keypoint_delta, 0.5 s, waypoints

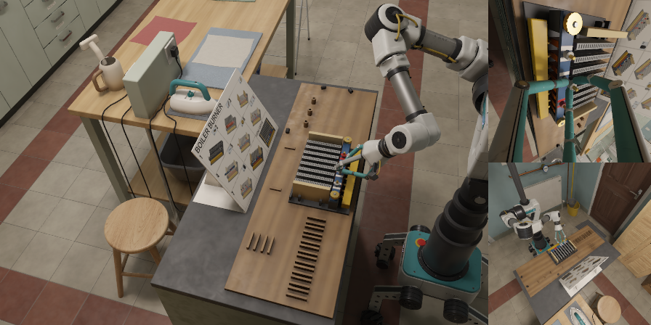R 239 1101 942, -48 80 36, -55 -59 59, 11, tips 0 -9 197, 12 6 198, -11 6 198. Base. Camera 1202, -6 74 67, 100 7 0

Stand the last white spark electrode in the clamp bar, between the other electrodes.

R500509500494494506506507494t500502499i488498496m512498496 B500500500
